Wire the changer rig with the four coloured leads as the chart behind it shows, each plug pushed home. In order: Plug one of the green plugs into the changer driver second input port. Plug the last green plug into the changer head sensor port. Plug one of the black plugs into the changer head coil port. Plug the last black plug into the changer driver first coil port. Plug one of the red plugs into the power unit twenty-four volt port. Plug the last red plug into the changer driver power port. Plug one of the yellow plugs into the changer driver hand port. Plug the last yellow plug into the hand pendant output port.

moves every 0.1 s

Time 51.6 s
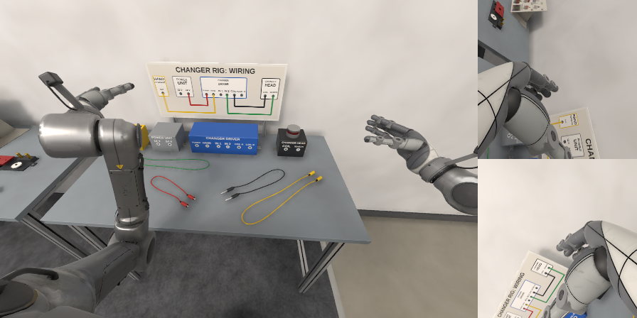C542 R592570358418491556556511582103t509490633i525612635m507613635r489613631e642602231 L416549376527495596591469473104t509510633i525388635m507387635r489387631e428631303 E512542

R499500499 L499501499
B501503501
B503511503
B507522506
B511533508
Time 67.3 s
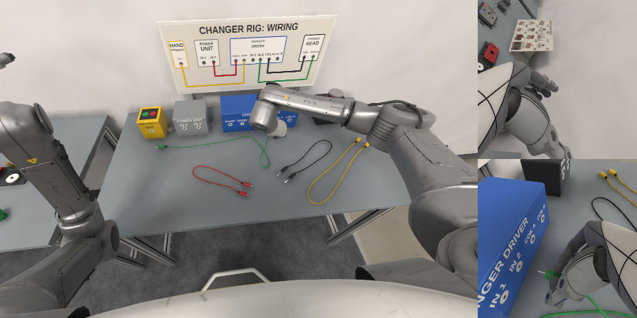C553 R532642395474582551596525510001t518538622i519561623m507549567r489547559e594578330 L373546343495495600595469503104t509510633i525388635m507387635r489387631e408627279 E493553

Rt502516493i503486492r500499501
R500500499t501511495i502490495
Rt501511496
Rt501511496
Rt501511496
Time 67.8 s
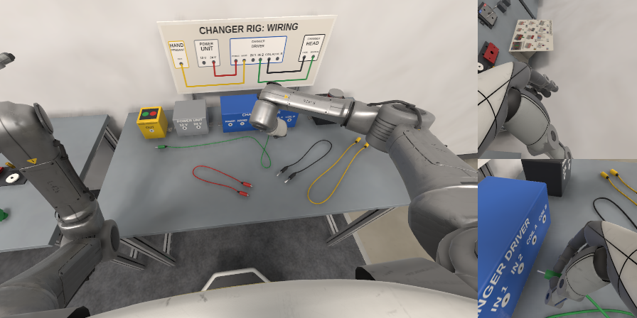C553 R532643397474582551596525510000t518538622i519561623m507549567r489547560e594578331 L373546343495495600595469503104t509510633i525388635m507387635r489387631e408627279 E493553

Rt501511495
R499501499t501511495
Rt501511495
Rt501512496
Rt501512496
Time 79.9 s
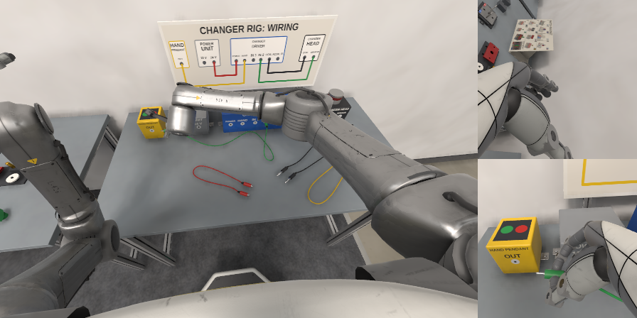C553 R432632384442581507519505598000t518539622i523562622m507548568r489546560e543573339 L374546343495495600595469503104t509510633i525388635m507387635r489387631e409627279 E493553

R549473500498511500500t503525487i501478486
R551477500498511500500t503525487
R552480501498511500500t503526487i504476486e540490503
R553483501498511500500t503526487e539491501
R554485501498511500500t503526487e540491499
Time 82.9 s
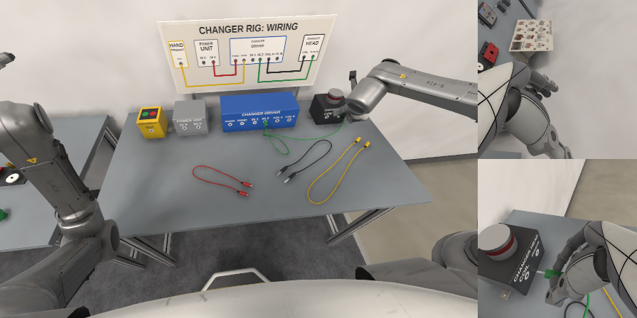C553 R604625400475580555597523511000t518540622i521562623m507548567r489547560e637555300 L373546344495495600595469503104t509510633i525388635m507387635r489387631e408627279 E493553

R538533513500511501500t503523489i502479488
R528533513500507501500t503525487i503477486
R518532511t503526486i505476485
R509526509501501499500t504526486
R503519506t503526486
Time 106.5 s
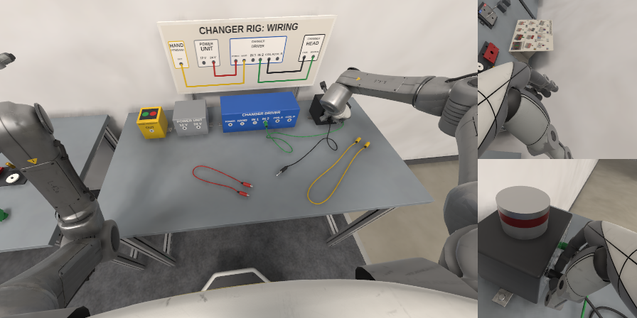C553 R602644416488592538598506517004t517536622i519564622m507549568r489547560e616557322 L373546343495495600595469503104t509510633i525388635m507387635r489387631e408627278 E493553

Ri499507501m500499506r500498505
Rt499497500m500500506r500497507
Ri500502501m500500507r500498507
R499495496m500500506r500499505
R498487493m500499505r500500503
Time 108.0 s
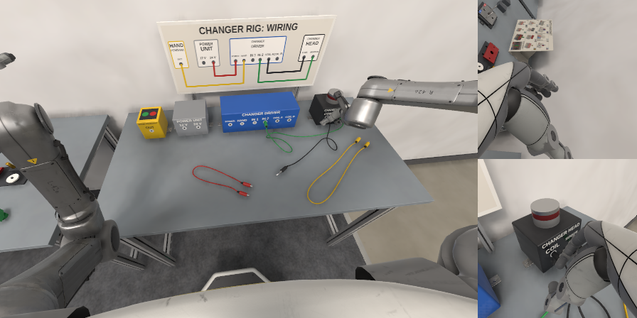C553 R591632401462582543579505561011t517532622i518570623m507547580r489543571e635546304 L373546343495495600595469503104t509510633i525388635m507387635r489387631e408627279 E493553

R486499484504481504500
R486499483503481504500
R486500483502481503500e505489491
R486500484502481503500
R485501484502480503500
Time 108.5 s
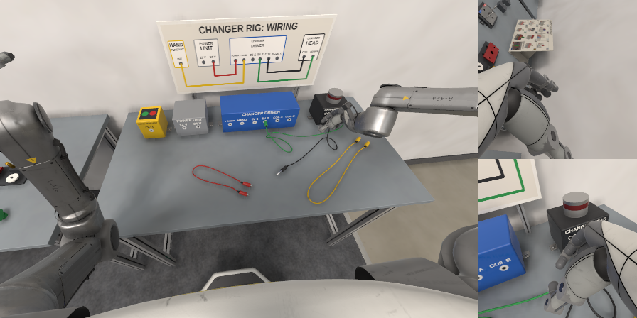C553 R582630391443577529550505587011t517532622i518570623m507547580r489543571e639542298 L373545344495495600595469503104t509510633i525388635m507387635r489387631e408627279 E493553

R485502484501480502500
R484502484501480501500
R484502485501481501500
R484503485500481501500
R484503485500481500500
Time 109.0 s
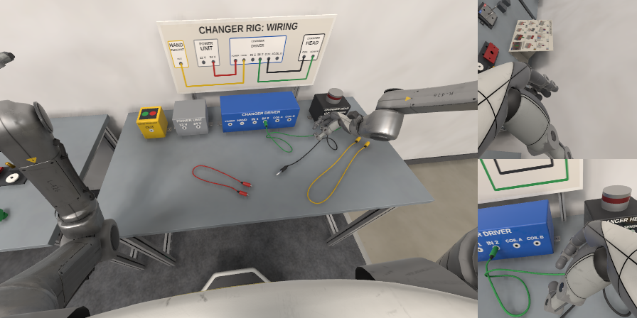C553 R573632382435576508516504599011t517532622i518570623m507547580r489543571e634533302 L373545344495495600595469504104t509510633i525388635m507387635r489387631e408627279 E493553

R484503485500480498500
R485505485500480497500
R485505486500481497500
R484505486500481497500
R483505486500481496500
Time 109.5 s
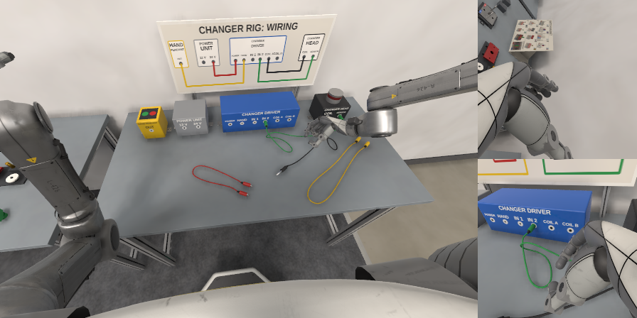C553 R566634375439578488484503599011t517532622i518570623m507547580r489543571e625526312 L373545343495495600595469504104t509510633i525388635m507387635r489387631e408627279 E493553

R483506486501481496500
R484507486501481495500
R484508486502481495500
R485509486503481495500
R485509487503482495500
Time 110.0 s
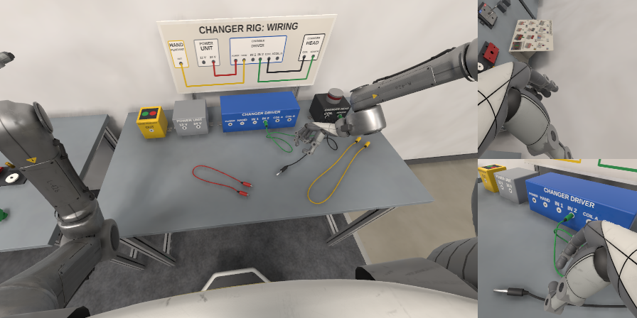C553 R558638366455584470449503586011t517532622i518570623m507547580r489543571e616524320 L373545343495495600595469503104t509510633i525388635m507387635r489387631e408627279 E493553

R487509489503484495500
R489510490503486495500
R492512492502490496500
R493513493501495498500e488505510
R496510496
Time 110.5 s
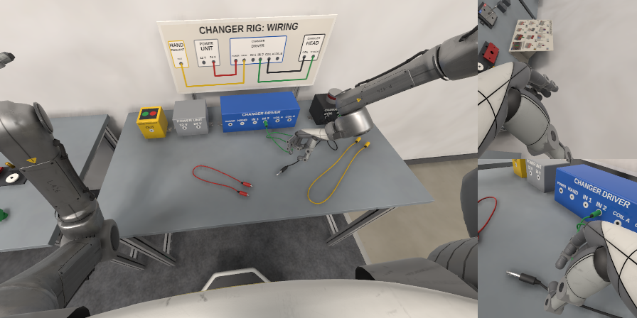C553 R554645362466588466434504575011t517532622i518570623m507547580r489543571e609526325 L373546343495495600595469503104t509510633i525388635m507387635r489387631e408627279 E493553

R498505498
hold
hold
R494503494t500499500i500501500
R488506488t500498500
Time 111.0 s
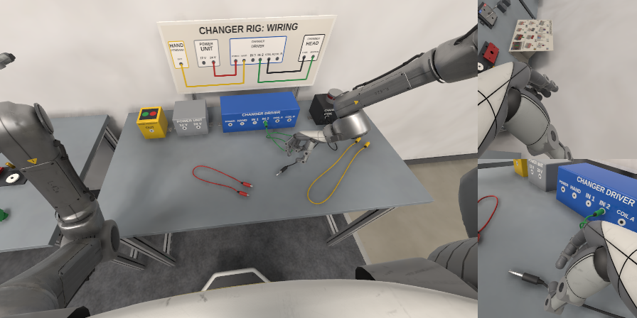C553 R552646361466588466434504575011t516531622i518570624m507547580r489543571e609527326 L373546343495495600595469503104t509510633i525388635m507387635r489387631e408627279 E493553

R484512485501501499500
R484516485i499501500
R488517488
R493516492
R496512496
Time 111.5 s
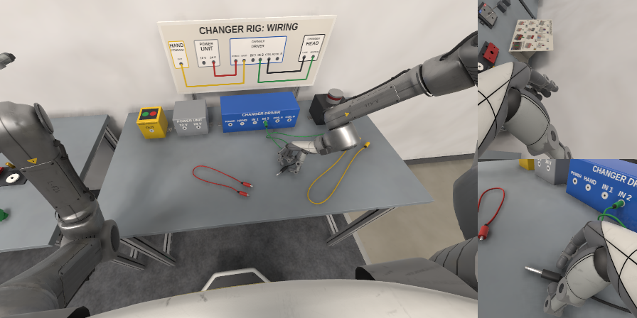C553 R546654355467588467435504576013t516530622i518572624m507547580r489543571e609534327 L373546343495495600595469503104t509510633i525388635m507387635r489387631e408627279 E493553

R498508498
R499505498
hold
hold
Rt500502500i500499501
Rt501505500i501496501
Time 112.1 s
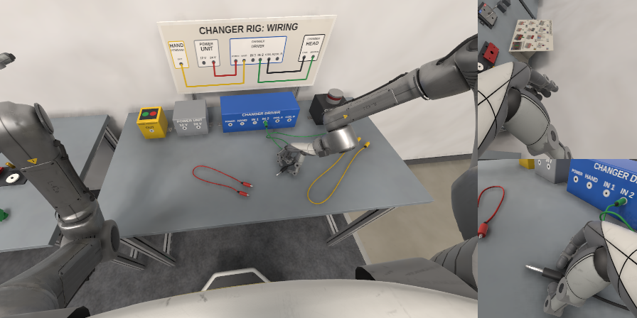C553 R546655355467588467435504576012t516531622i518571623m507547580r489543571e609536327 L373546343495495600595469503104t509510633i525388635m507387635r489387631e408627279 E493553

hold
Rt501505500i500495500
Rt501505500i500495500
Rt501505500i500495500
R500501499t501505500i500496500
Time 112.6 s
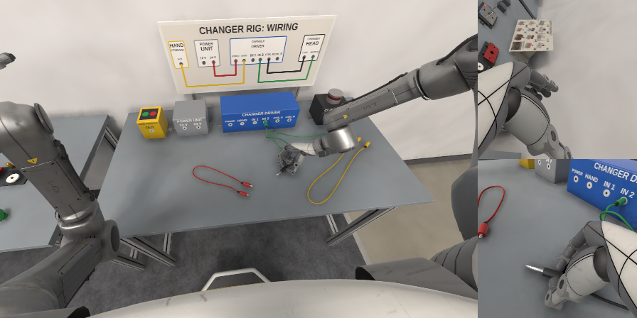C553 R546655355467588467435504576002t517537623i519564624m507547580r489543571e610536327 L373546343495495600595469503104t509510633i525388635m507387635r489387631e408627279 E493553

Rt501505498i501496498
Rt502515493i503486492m500500497r500501497
Rt503524488i505477486r500500497
Rt502520491i503481489m500500497r500500497
Rt501513495i502487494m500500497r500500497
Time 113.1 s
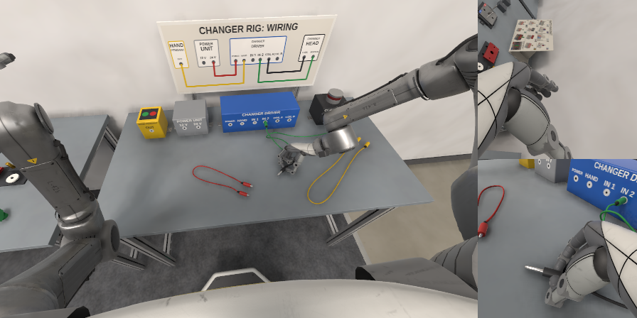C553 R546655355467588467435504576000t518540621i520563623m507547576r489544568e609536327 L373546343495495600595469503104t509510633i525388635m507387635r489387631e408627279 E493553

Rt500510497i501490496m500500497r500500497
Rt500510497i500490495m500500497r500500497
Rt501511497m500500497r500501497
Rt501511496m500500497r500501497
R500498499t501511496m500500497r500501497
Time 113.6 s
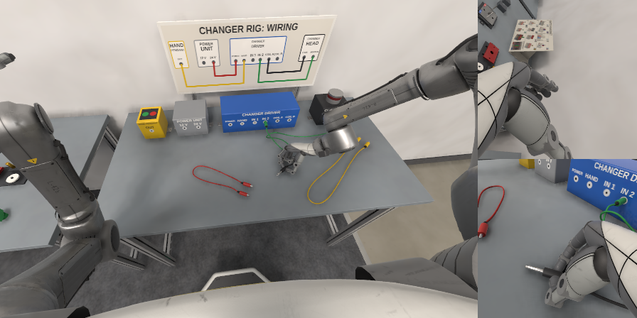C553 R546655355467588467435504576000t518539622i519563623m507547571r489545563e609536327 L373546343495495600595469503104t509510633i525388635m507387635r489387631e408627279 E493553

R500492499t501511496m500500497
R500487500500502500500t501511496m500501497r500501498
R500484502500504500500t501511496
R500484502499508499500t501511496r500502499
R500486503497514498500t501511496
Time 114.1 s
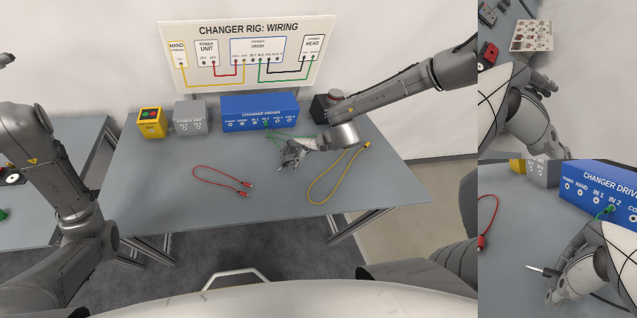C553 R546648356465588469442505582000t518539622i519563623m507548568r489546560e611530325 L373546343495495600595469503104t509510633i525388635m507387635r489387631e408627279 E493553

R500489503497517498500t501512495i502488494
R501490504497518499500t501515494i503486493
R501490506497518499500t501518493i503483491
R501491507497518499500t502520491i504481489
R500493508497518499500t502522490i501479487
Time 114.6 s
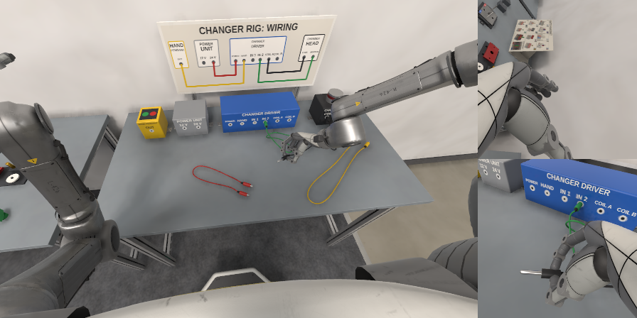C553 R546643360458588476470511595000t518540622i525562623m507548568r489547560e615526321 L373546343495495600595469503104t509510633i525388635m507387635r489387631e408627279 E493553

R500495508497518499500t503525488i499478485
R500495509497518499500t503525488
R500496508497518500500t503525488
R501497509497518500500t503525488
R501498510497518500500t503525488
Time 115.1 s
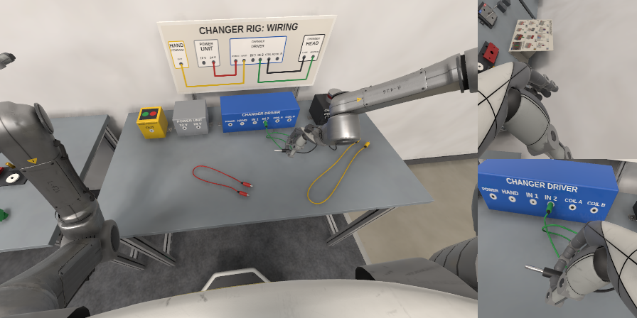C553 R546640366452587487506518598000t518540622i519562623m507548568r489547560e619529318 L373546343495495600595469503104t509510633i525388635m507387635r489387631e408627279 E493553

R500499510497518500500t503525488
R499500509497519500500t503525488
R499499510497519501500t503525488
R500500510497518501500t503525488
R500501510498518501500t503525488
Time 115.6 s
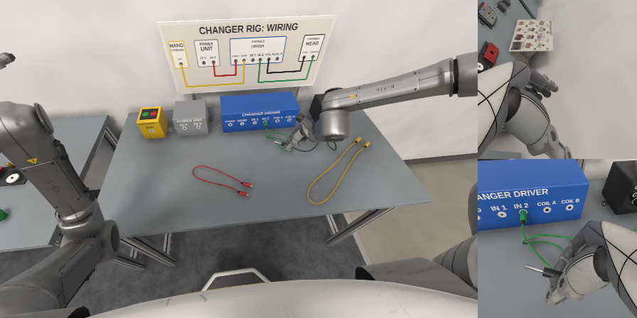C553 R546639372449586497535524591000t518540621i519562623m507548568r489547560e620533319 L373546343495495600595469503104t509510633i525388635m507387635r489387631e408627279 E493553

R499501510498518501500t503525488
R499501510497518501500t503525488
R499502510497518502500t503525488
R499502510498518502500t503525488
R499502510498518502500t503525488
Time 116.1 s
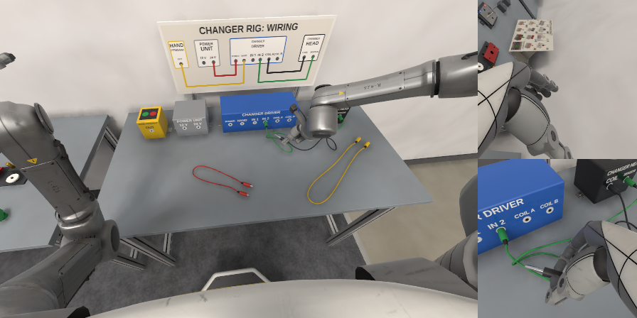C553 R546640379447584512564530570000t518540621i519562623m507548568r489547560e617538322 L373546343495495600595469503104t509510633i525388635m507387635r489387631e408627279 E493553

R499503510498518502500t503525488
R499503510498518502500t503525488
R500503510498518502500t503525488
R499502510498519503500t503525488
R499503510498519503500t503525488
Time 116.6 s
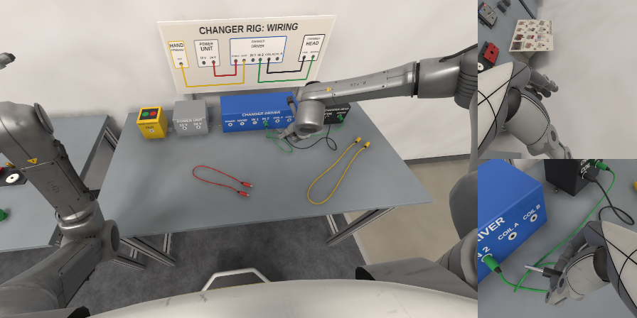C553 R546641385449582526582537543000t518540621i519562623m507548568r489547560e612542326 L373546343495495600595469503104t509510633i525388635m507387635r489387631e408627279 E493553

R498503509499518503500t503525488
R498503509499518502500t503525488
R498503510499518503500t503525488e485506510
R498503510499517503500t503525488
R498502508500515502500t503525488
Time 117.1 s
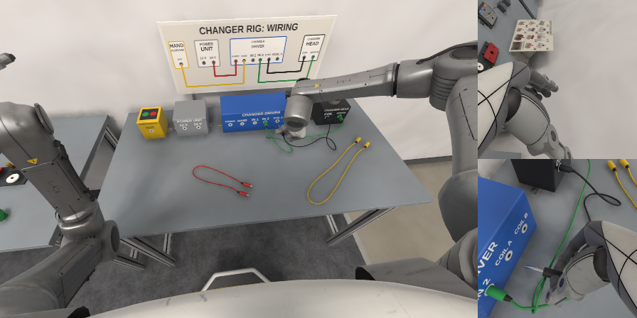C553 R546643391456580540590542514000t518540621i519562623m507548568r489547560e606546330 L373546343495495600595469503104t509510633i525388635m507387635r489387631e408627278 E493553

R499503508500511501500t503525488
R499503510500506501500t502523490i504479487
R499502509500503501500t501517493i503484491m500501499r500500499
Rt501512496i502489495m500501498
Rt501510496i499490495m500500499
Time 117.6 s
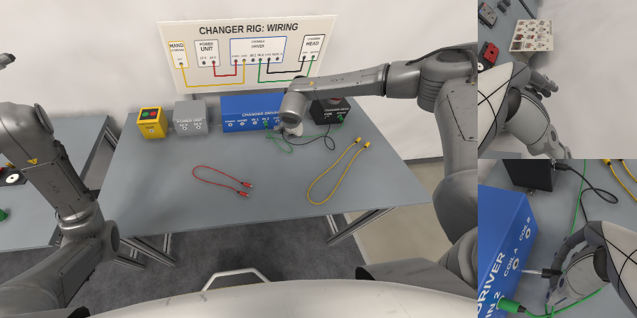C553 R545643396458580544590543506000t518539622i522562623m507549567r489547559e602548332 L373546343495495600595469503104t509510633i525388635m507387635r489387631e408627278 E493553

Rt501511496
Rt501511496m500500501
R500501499
hold
R500501499
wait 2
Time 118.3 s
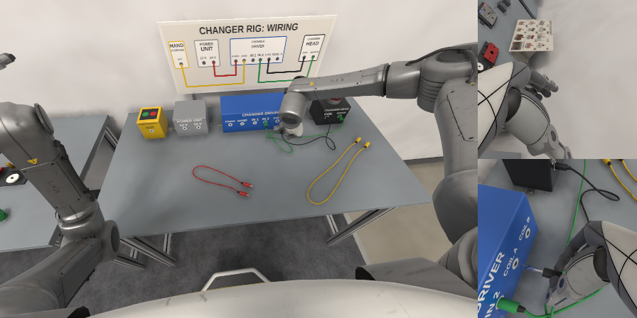C553 R545644396458580544590543507001t518539622i519562623m507549567r489547559e602548332 L373546343495495600595469503104t509510633i525388635m507387635r489387631e408627278 E493553

R501502504499499500500
R501503508
R500502508499499500500
R499501506499500500500
R499501508
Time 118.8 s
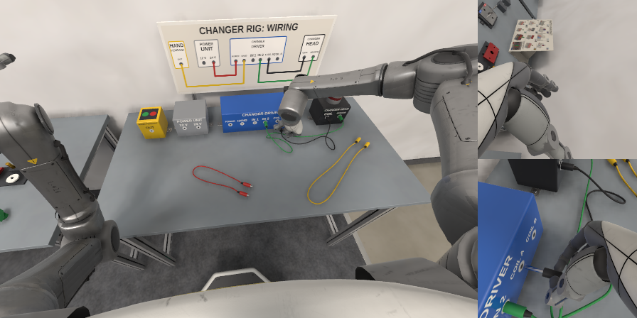C553 R545644399458581542590543507001t518539622i519562623m507549567r489547559e601549333 L373546343495495600595469503104t509510633i525388635m507387635r489387631e408627278 E493553

R499500510500500500500
R499500507
hold
hold
hold
hold
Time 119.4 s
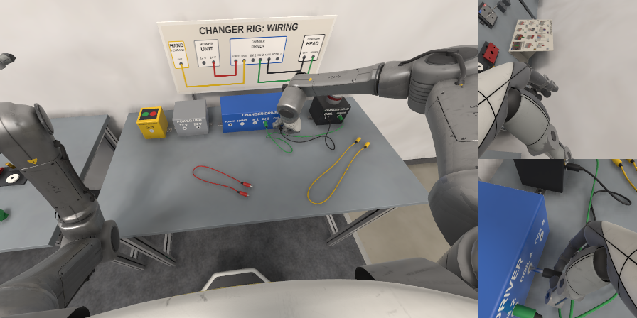C553 R545644402458581541590543507001t518539622i519562623m507549567r489547559e600550333 L373546343495495600595469503104t509510633i525388635m507387635r489387631e408627278 E493553

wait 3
R500500502
R499500505
R499500506
R499501506t502514494i503488494r500500501
R499501506t502517493i503485492
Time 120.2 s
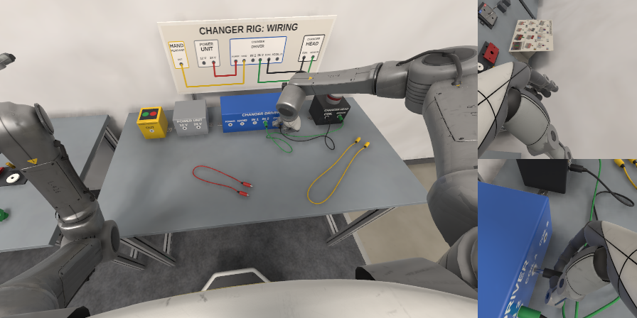C553 R545644404458581541590543507001t518539622i519562623m507549567r489547559e598551334 L373546343495495600595469503104t509510633i525388635m507387635r489387631e408627279 E493553

R499501506t502520491i503483490
R499500506t503522490i503481488
R499501507t503524489i504479487
R499501508t503525488i505478486
R499500509t503525488
